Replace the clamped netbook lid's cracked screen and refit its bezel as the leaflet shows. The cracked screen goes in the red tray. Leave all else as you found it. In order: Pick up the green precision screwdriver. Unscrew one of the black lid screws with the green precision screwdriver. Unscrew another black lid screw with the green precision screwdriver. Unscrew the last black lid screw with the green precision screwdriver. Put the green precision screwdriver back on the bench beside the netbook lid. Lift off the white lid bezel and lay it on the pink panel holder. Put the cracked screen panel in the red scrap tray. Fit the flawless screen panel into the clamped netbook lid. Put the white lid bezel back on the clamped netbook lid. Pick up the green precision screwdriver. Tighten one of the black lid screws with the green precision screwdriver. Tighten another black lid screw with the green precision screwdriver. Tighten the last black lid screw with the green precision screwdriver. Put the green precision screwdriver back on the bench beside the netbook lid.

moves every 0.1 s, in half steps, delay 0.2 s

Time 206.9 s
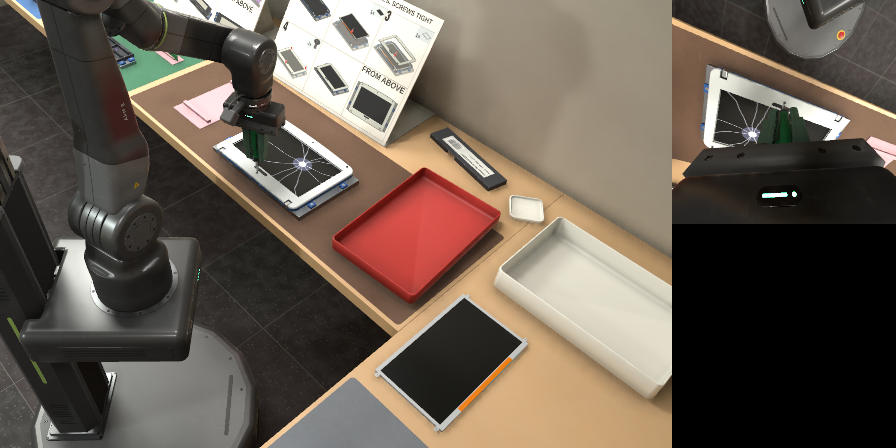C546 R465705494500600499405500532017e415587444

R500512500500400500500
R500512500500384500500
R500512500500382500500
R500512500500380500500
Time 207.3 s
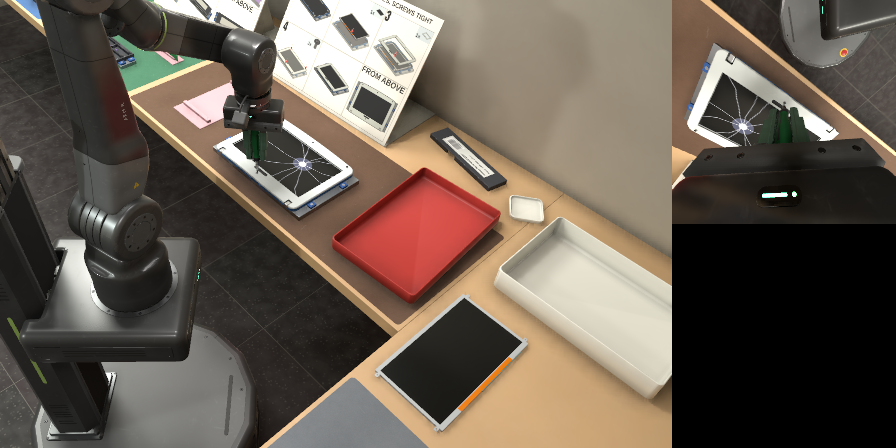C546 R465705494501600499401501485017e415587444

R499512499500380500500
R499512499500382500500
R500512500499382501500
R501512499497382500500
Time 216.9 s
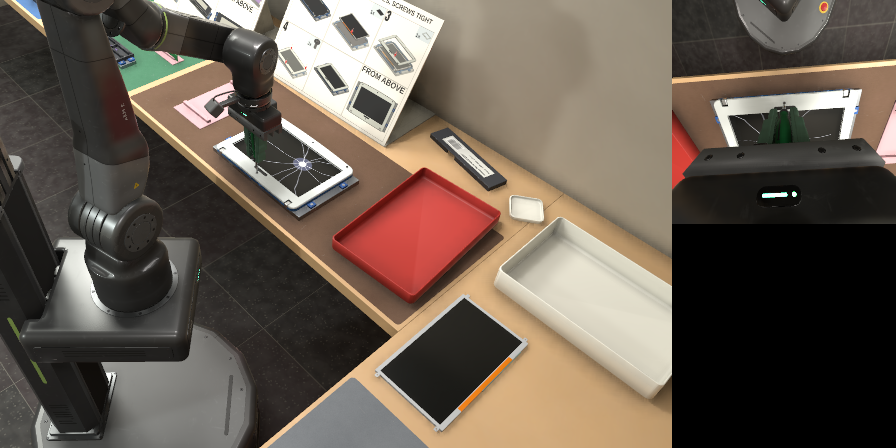C546 R465705493499600499430500571017e415587444

R500496500500594500500
R499500499500610500500
R499500499500614500500
R500500500500614500500
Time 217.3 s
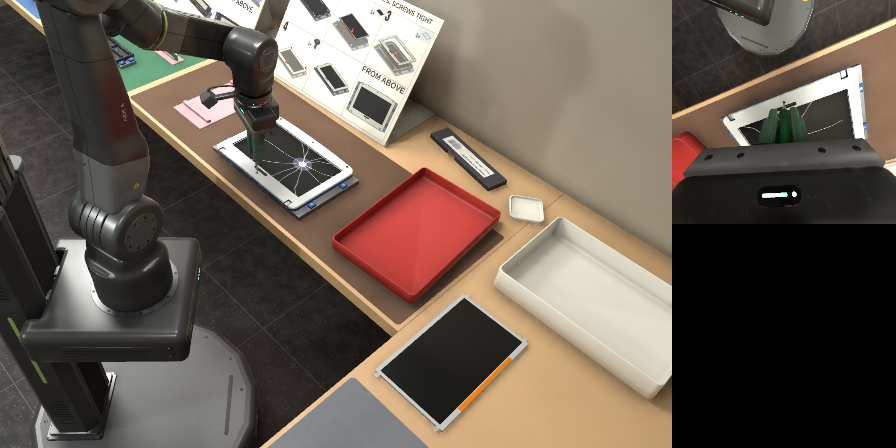C546 R465704494499600500474500597017e415587443

R500500500500612500500
R501500499500612500500
R501498499500614500500
R500500500500614500500
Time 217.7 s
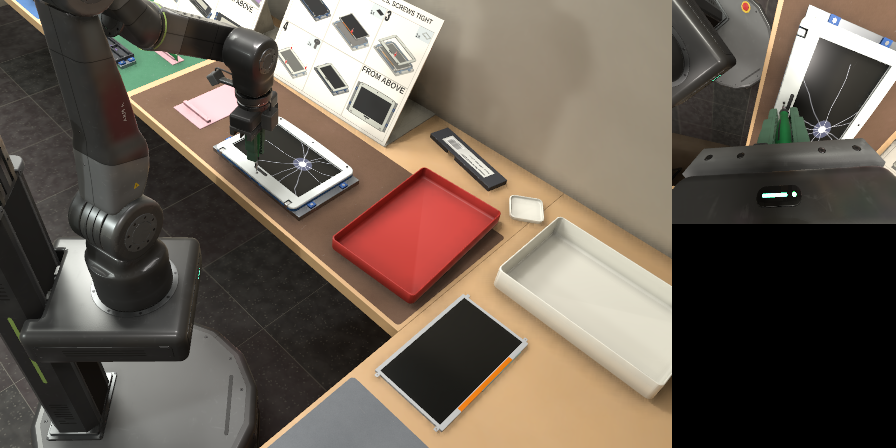C546 R465704494499600501557500582017e414587443

R500500500500614500500
R500500500500614500500
R499500499500614500500
R499500499501614501500
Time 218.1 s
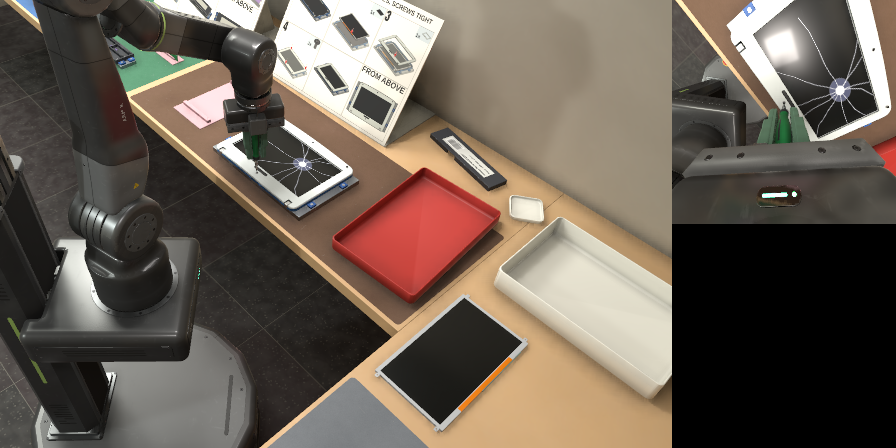C546 R465704494500600501598500519017e414587442

R501500499501612501500
R501500499500612500500
R500500500500614500500
R499500499500614500500
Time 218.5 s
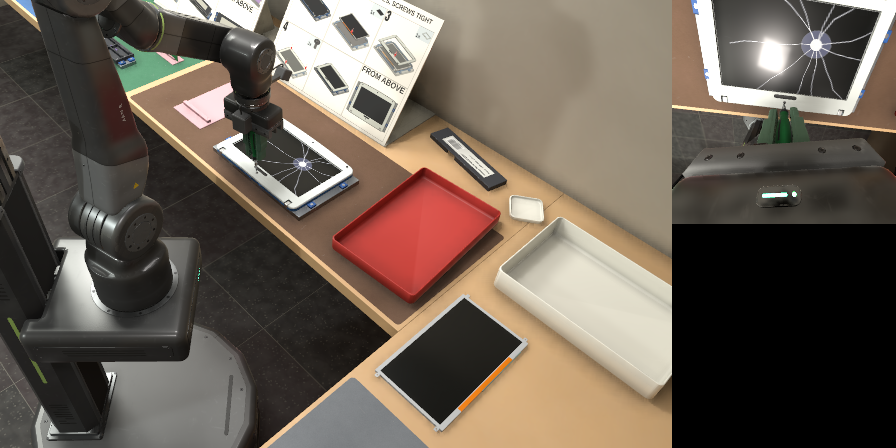C546 R465704494501600501570500429017e414587442

R501500499500614500500
R501500499501614501500
R500500497501614501500
R500498497500614500500
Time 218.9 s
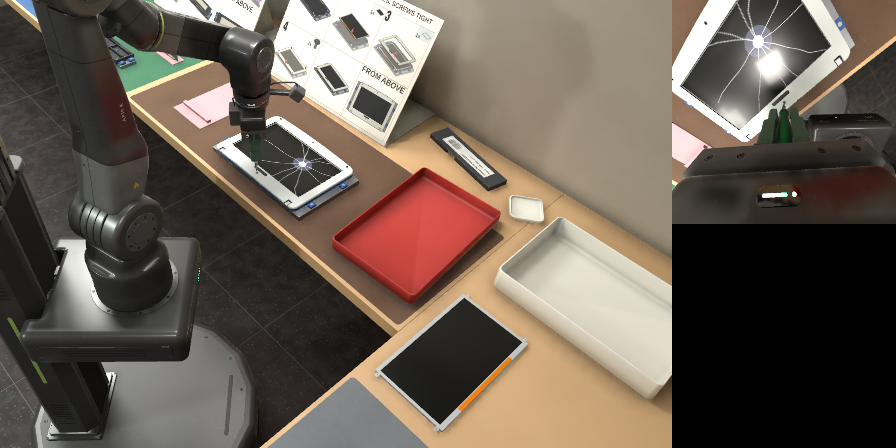C546 R465704494502600500489500401017e414587442

R500498500500612500500
R500500500500612500500
R500500500500614500500
R499500499500614500500
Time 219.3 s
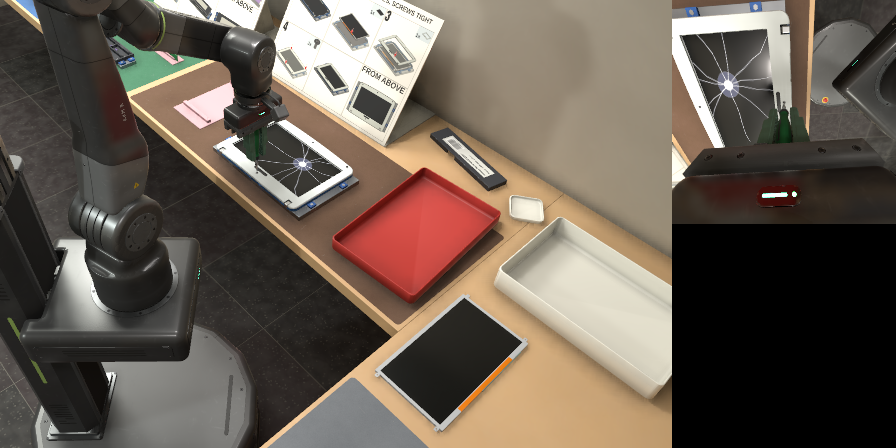C546 R465704494501600499423500436017e414587443

R500500497500606500500
R500506497500572500500
R500514500500536500500
R500510500500514500500
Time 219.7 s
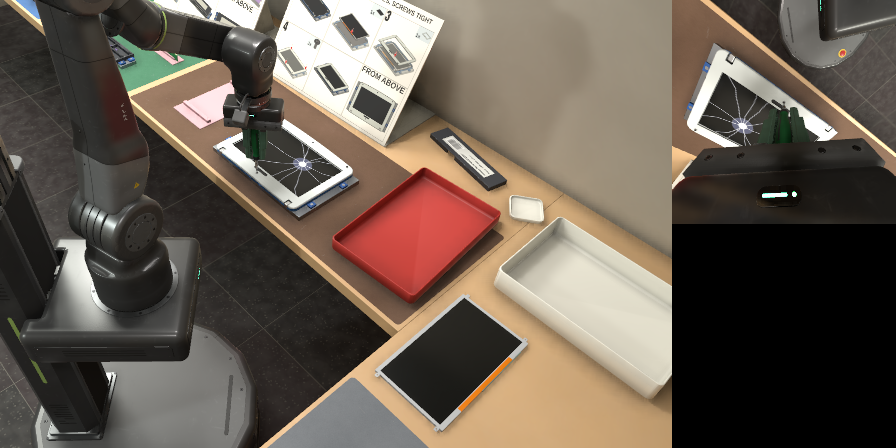C546 R465704493500600499402500522017e415587444

hold
hold
hold
R500512500500450500500
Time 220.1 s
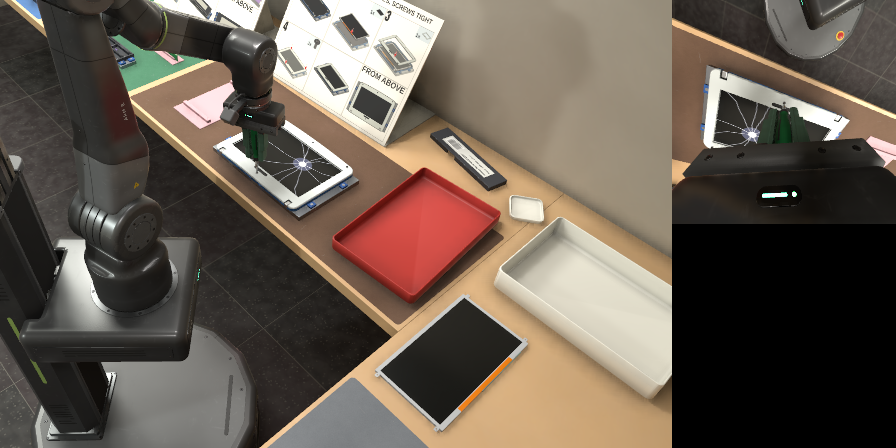C546 R465705493500600499405500532017e415587444

R500512500500400500500
R500512500500382500500
R500512500500382500500
R500512500501382501500
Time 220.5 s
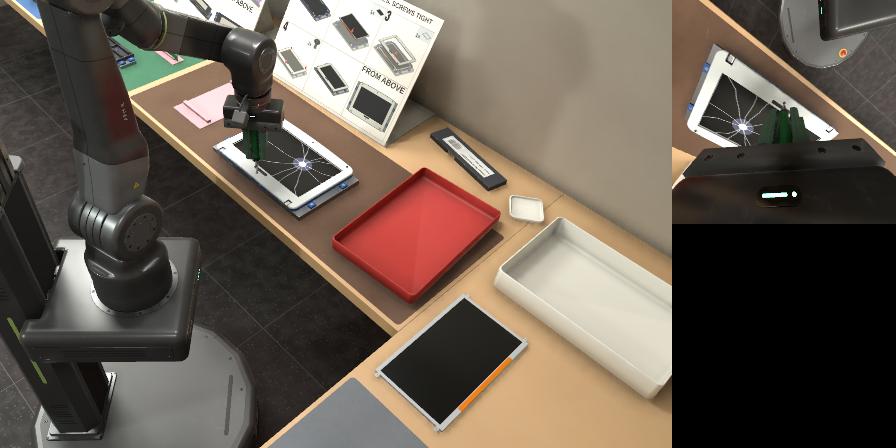C546 R465705494501600498401500485017e415587444

R500512500501380501500
R500512500500380500500
R500512500500382500500
R500512500500382500500
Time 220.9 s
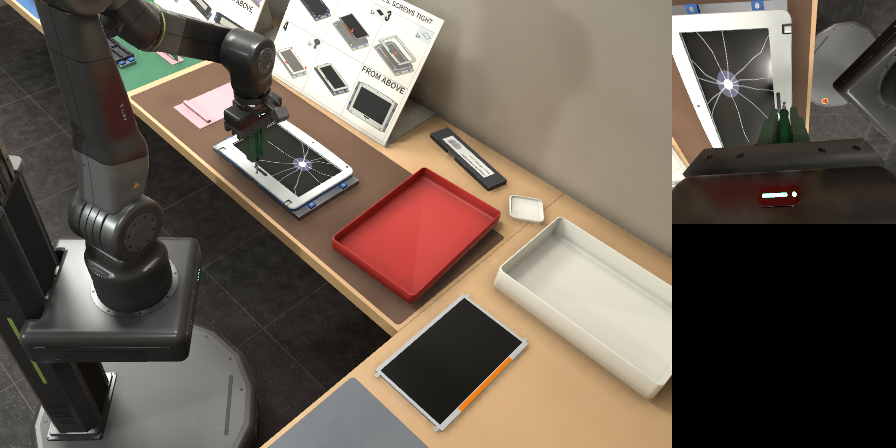C546 R465705494502600500450501413017e414587443

R500512500500382500500
R500512500500380500500
R500512500500380500500
R500512500499382499500
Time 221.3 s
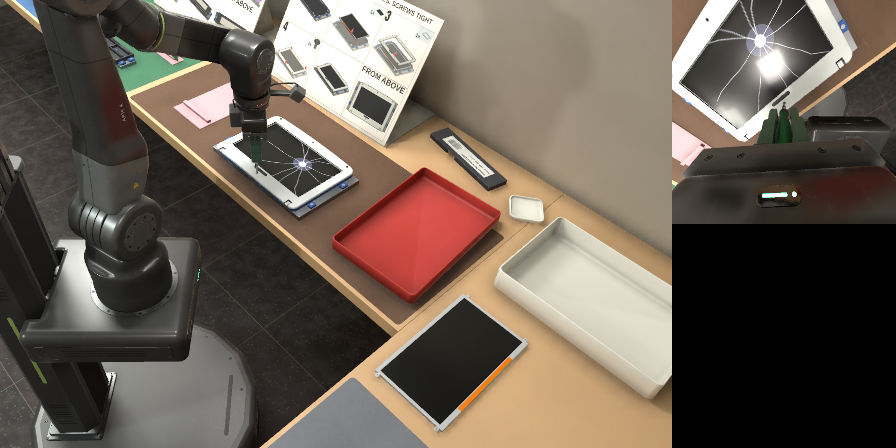C546 R465705494501600501537500407017e414587443

R499512499499382499500
R499512499500382500500
R499512499500382500500
R499512499500380500500
